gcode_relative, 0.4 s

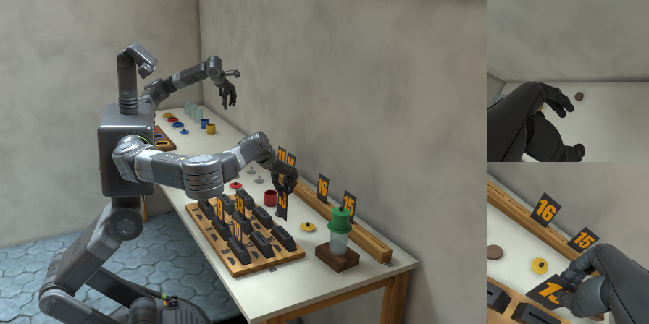R 499 -203 183, 4 1 -100, 97 24 4, 0, tips 15 38 124, 24 51 125, 6 51 125, -10 42 56, -22 42 51. L 423 500 290, 0 0 -100, -57 -82 0, 49, tips 15 -15 125, 24 -79 126, 6 -78 125, -10 -40 66, -21 -39 60. Base. Camera 137 -1450 850, 16 90 -40, 98 -18 -1

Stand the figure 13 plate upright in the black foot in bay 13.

T1 G91 G1 X-72.3 Y-47.5 Z-5.3 A0.1 B-0.6 C-0.1 S0.5
T1 M100 (ring) 0.4 2.4 -1.5
T2 G91 G1 X-0.6 Y0.4 Z0.1 A0.0 B0.0 C0.0 S48.5
